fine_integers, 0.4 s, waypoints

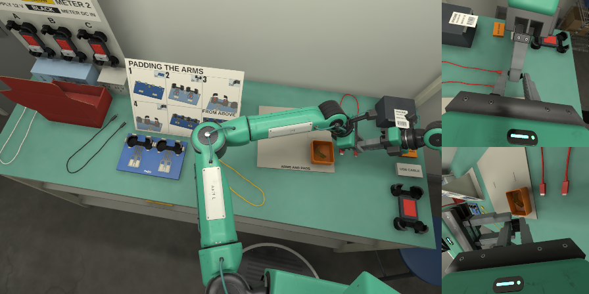R 599 -126 141, 0 71 -70, 0 -70 -71, 17. L 597 -111 150, -1 -71 -70, -100 2 0, 32. Base. Camera 145 271 996, 38 9 -92, 20 -98 -1
59895,-12610,14149,-23522,37,-35,1732,59670,-11118,14988,17378,-17629,7250,3183,0,0,0

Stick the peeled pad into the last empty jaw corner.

59927,-12655,14161,-23531,56,-36,2846,59598,-11052,15069,17545,-17629,7177,3001,0,-22,-4
